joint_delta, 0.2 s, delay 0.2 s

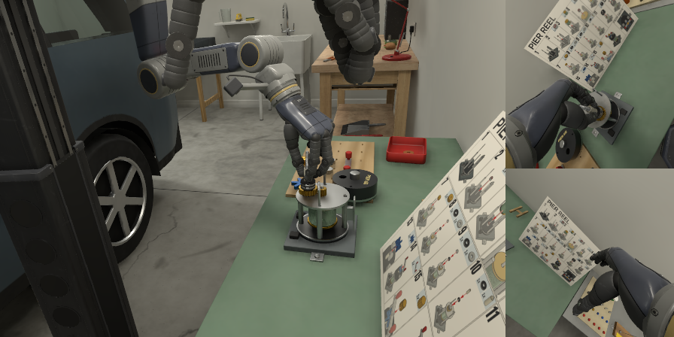R joints 92 49 -53 120 60 -100 1, 369 -393 1248, 0 0 -100, 100 0 0, 96, tips 15 -12 123, 21 106 124, 4 106 125, -13 107 122, -28 104 102. L joints 29 5 -61 95 10 -60 -10, 413 -13 987, 0 0 -100, -76 65 0, 6, tips 16 -36 124, 24 -56 126, 6 -58 125, -10 -43 56, -22 -41 51. Torso joints 818. Base. Camera 387 -644 1288, -11 90 -42, 99 8 -8

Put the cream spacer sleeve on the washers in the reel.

L496502499500495499511502t500502500i500498500m500498500r500500500l500500500 B500500500
